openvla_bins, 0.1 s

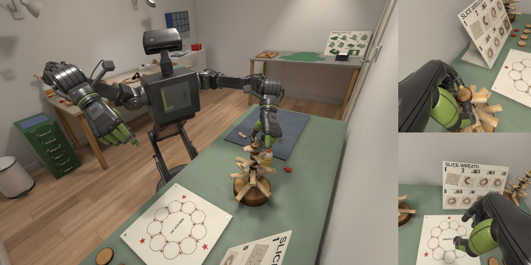R -190 17 542, 46 62 64, 47 44 -77, 18, tips 15 23 124, 15 70 125, 6 43 75, -10 40 66, -21 39 60. L 198 55 672, -36 83 43, -21 -52 83, 15, tips 17 -25 106, 17 -66 108, 6 -44 71, -10 -41 62, -22 -40 57. Base. Camera 671, -9 -83 -55

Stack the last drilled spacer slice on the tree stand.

128 128 128 128 128 128 47 128 128 128 128 128 128 128 128 128 128 128 128 128 128 128 128 128 128 128 128 128 36 128 128 128 128 127 129 128 128 128 128 128 128 128 128 128 128 128 128
